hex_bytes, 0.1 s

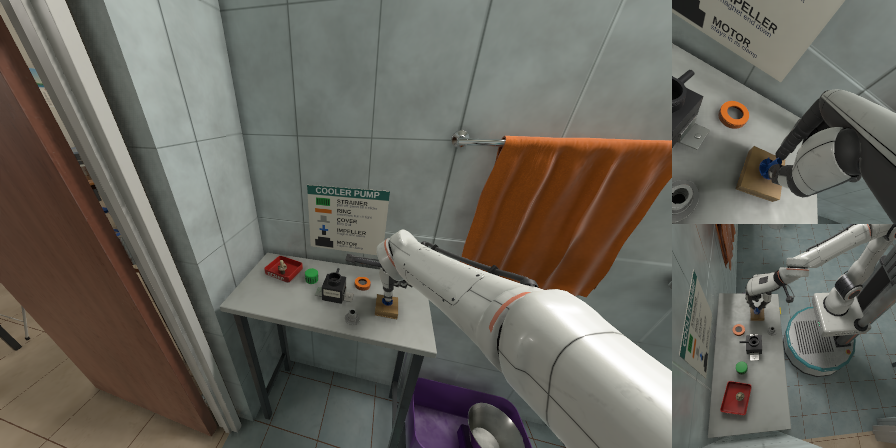R 167 514 521, 2 100 6, 37 -7 93, 0, tips 22 51 177, 22 82 179, 9 62 105, -14 57 94, -31 55 85. Camera 586, 0 46 89, 100 0 0

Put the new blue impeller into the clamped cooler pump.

800800800800800800FFF7FF8307F580A7D27F68018007F28018007E680A80D7E6
